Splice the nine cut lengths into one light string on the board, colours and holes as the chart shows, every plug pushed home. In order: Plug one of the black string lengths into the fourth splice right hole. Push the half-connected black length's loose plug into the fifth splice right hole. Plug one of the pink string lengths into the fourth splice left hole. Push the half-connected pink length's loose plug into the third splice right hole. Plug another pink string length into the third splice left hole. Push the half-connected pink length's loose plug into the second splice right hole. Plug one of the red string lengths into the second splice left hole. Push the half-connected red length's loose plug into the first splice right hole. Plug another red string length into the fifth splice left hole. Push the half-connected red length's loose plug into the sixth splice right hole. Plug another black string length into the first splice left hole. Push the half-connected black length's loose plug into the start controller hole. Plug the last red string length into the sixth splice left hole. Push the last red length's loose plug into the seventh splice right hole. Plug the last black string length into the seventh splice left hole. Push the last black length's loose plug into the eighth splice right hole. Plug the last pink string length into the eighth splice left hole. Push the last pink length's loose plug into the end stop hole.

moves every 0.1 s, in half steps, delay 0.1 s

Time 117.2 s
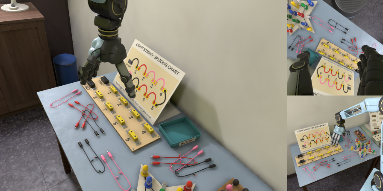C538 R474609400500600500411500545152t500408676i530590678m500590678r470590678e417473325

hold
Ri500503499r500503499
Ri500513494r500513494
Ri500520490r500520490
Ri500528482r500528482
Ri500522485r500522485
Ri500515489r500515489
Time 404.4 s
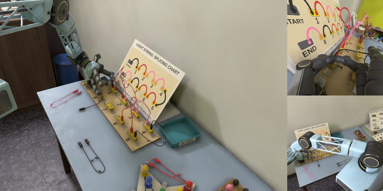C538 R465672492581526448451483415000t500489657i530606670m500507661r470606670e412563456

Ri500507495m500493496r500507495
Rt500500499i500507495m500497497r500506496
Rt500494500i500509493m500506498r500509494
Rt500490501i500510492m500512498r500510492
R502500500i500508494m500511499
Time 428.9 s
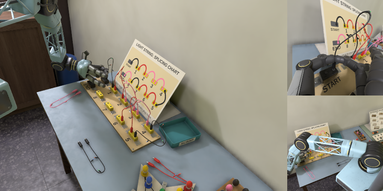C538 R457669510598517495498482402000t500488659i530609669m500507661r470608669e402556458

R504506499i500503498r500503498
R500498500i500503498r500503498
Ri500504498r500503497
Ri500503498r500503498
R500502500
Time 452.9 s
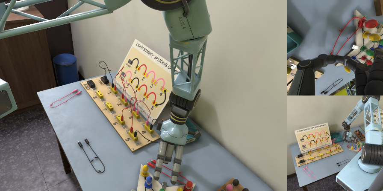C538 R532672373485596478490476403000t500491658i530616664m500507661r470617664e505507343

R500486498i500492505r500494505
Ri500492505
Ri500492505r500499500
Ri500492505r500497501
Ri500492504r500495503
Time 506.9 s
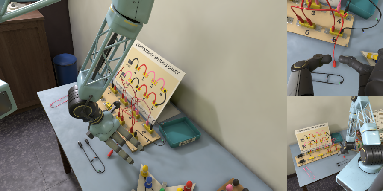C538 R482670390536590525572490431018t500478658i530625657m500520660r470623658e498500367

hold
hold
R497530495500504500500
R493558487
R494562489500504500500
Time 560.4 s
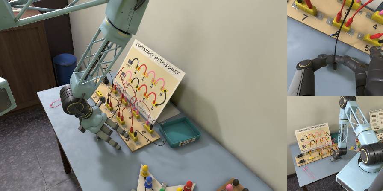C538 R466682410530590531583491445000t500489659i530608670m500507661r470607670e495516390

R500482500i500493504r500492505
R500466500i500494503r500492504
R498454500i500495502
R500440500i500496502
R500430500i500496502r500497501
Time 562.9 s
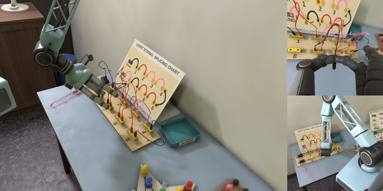C538 R461644435571569515543473414000t500489659i530594676m500507661r470594676e463489417

R478504597521532455500
R476508597523528454500
R477516595525526454500
R480528586527522453500
R483538575527518453500
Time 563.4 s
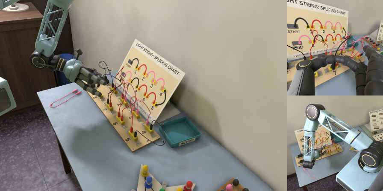C538 R456647463596529500505484401000t500489659i530594676m500507661r470594676e436521447

R486550560524512460500e405620551
R489558543520508467500e390600542
R492558528513504477500e389580534
R494554518507500486500
R498534511505498495500e439532511
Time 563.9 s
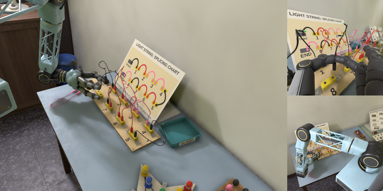C538 R454659473600504494494498400000t500489659i530594676m500507661r470594676e415544456

hold
hold
R500500498
hold
hold
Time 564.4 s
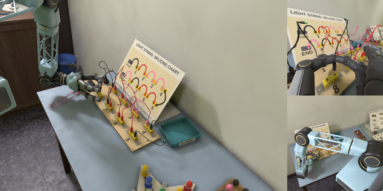C538 R454662474600503495495500400000t500489659i530594676m500507661r470594676e407548458

hold
hold
R502506498e492506502
R501512496e482510504
R501514496e476510503
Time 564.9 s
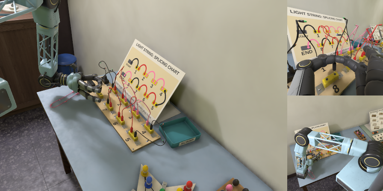C538 R454664473600503495495500400000t500489659i530594676m500507661r470594676e406548458

R502510498e476508503
R502508498e484504501
Re496508501
hold
hold
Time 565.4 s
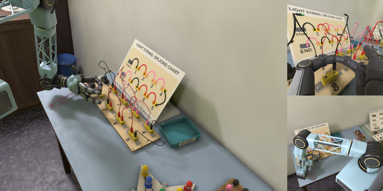C538 R454666473600503495495500400000t500489659i530594676m500507661r470594676e402550459

hold
hold
hold
R502500500
R502502500
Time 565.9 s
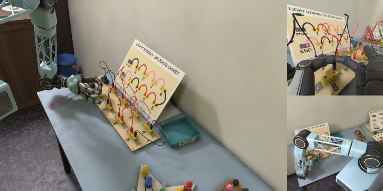C538 R454666473600503495495500400000t500489659i530594676m500507661r470594676e402550459

R504504499
R504504499
R504504499
R504504499
R504506499
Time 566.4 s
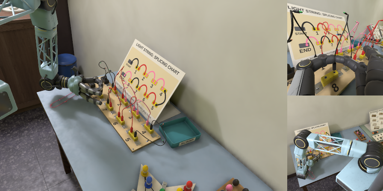C538 R455667473600503495495500400000t500489659i530594676m500507661r470594676e403551458

R504506499
R504504499
R504506499t500515490i500499501m500476483r500499501
R504506499t500513491i500499500m500479486r500500501
R500498500t500511493i500503498m500483489r500504498
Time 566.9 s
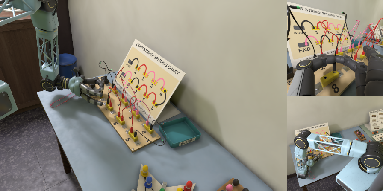C538 R456668473600503495495500400000t500489659i530594677m500507661r470594677e403552458

R496498501t500508495i500508496m500486492r500508496
Rt500507496i500512494m500489493r500511494
R500500498i500512494m500488492r500511494
Rt500508495i500509495m500487492r500509495
Rt500509494m500486491
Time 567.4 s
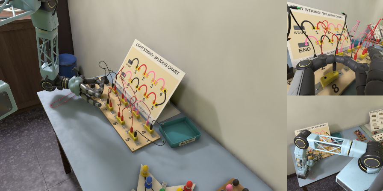C538 R456668473600503495495500400000t500489659i530606670m500508662r470606671e403552458

Rm500485491
R496502499i500498501m500485490r500498501
R493504497t500510494i500493504m500484490r500495503
R489506498t500510493i500492505m500483489r500493504
R487506499i500492504m500484490r500493504
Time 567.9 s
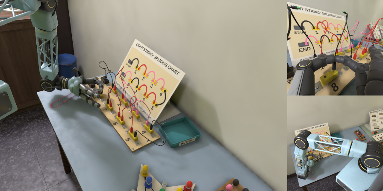C538 R455668472600503495495500400000t500489659i530605671m500508662r470606670e403552458

R489506498t500507495i500498501m500488492r500496502
R496510499t500505497i500504498m500492495r500503498
R500512500i500510494r500509495
R500512500i500511493r500511493
R498514500i500510494r500509494
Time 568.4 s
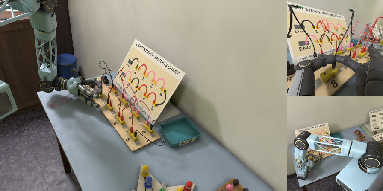C538 R454669472600503495495500400000t500489659i530607670m500508662r470607670e402554458

R498516500i500507495r500506495
R500516502i500504497r500505497
R498514500r500503498
R498516500t500506496m500490495r500501500
R498518500i500499501m500489494r500499501
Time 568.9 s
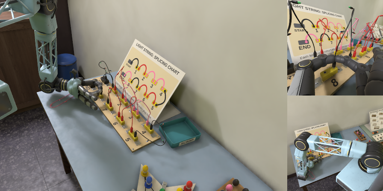C538 R454670472600503495495500400000t500488660i530616664m500508662r470616664e401555458

R500500500500500500500t500507495r500498501
Rt500508495i500498502m500488493r500501499
Ri500498502m500487492r500500499
R500502498t500509494i500498502r500497502
Ri500498501m500486491
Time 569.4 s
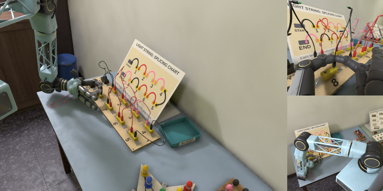C538 R454670472600502495495500400000t500488660i530614666m500508662r470616664e401555458

Rt500510494i500500499m500485491r500496503
hold
R498506498498500502500t500511493i500498501m500484490r500497502
R498510498i500496503m500483489
R498514498
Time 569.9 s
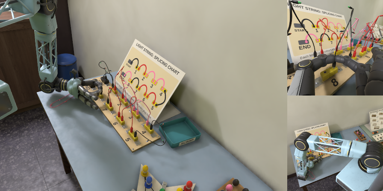C538 R454670472600503495495500400000t500488660i530612666m500508662r470611668e401555458

R498516498t500512492i500496502m500482488r500497501
R500500500500500500500i500497502m500481487r500497502
R498500500t500513491m500480487
hold
Rt500514490i500498501m500479485r500498501
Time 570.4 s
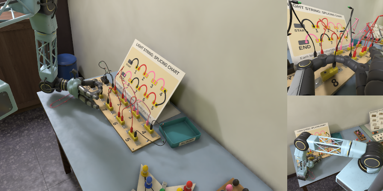C538 R454670472600502495495500400000t500488660i530607670m500508662r470607670e401555458

Ri500497502m500478485r500497501
hold
R498502498i500497501r500498501
R496500499498500502500t500512492i500499501m500481488
R491498498t500510493i500501499m500485490r500501500
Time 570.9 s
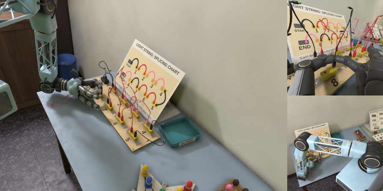C538 R454670472600502495495500400000t500488660i530603672m500508662r470604671e401555458

R489498498t500508494i500504498m500487492r500504498
R490496500t500509494i500505497r500505497
R490498500t500510493m500486491
R490500500m500485490
R492504502
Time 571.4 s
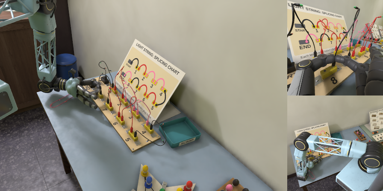C538 R452670472600503494494500400000t500488660i530608669m500508662r470608669e401555459

R494508501t500511492m500483489
R496510501
R496514501t500512491i500499500m500482488r500499501
R496516499
R500500500500500500500t500513491i500498501m500480487r500498502
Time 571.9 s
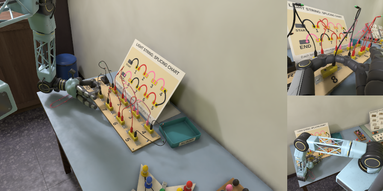C538 R452670472600502494494500400000t500488660i530608669m500508662r470609669e400556458

R498498500
Rt500514490i500498502m500479486r500497502
Ri500498502m500479485r500499500
Rt500515489i500497502m500478484r500499500
Rm500477484r500498501
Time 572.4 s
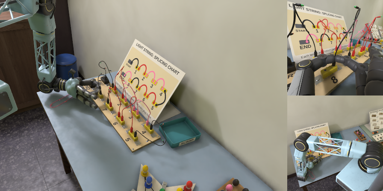C538 R452670472600502494494500400000t500488660i530606671m500508662r470606671e400556459

R496500499500500502500t500516489m500477483r500497502
R496504499t500516488i500498501m500476482r500496502
R496508499
R496512499t500517487i500497501m500475481r500497501
R496514499
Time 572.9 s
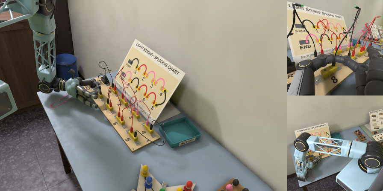C538 R452670472600502494494500400000t500488660i530603673m500508662r470602673e400556458

R496518501499498504500t500518487i500497501m500473480r500498501
R498500500498500502500
Rt500519486i500498501m500472479r500497501
R496498501500500500500i500498501m500472478r500497501
R496498499t500520485i500497502m500471477r500497502
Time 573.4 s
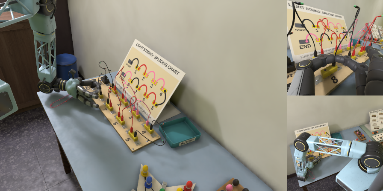C538 R452671472600502494494500400000t500488660i530599674m500508662r470598674e400556458

hold
hold
R494486499500500502500i500498501r500498501
R494474499
R496466499500500502500
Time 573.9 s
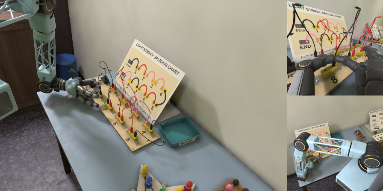C538 R452669472600502494494500400000t500489660i530596676m500506662r470596676e400555459

R498464500t500518487m500474480
R500480500t500516489i500501500m500477484r500501499
Rt500513491i500499500m500481487r500499500
R500500500t500510493m500486491
Rt500508495i500501499m500490494r500502499
